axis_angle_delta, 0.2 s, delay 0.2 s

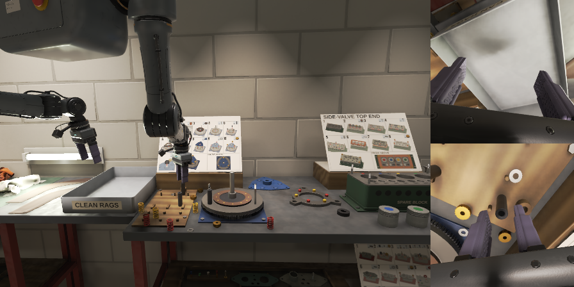R 426 -89 78, 1 0 -100, 54 84 0, 33. L 203 199 207, 19 -6 -98, 28 96 0, 94. Base. Camera -474 -597 419, 92 35 -18, 35 -94 -2

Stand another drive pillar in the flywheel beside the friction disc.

right position: 0.1 -0.2 -3.2; rotation: 0.04 1.00 0.00 0.6
left position: 0.0 0.0 0.0
base: 0.0 0.0 0.0
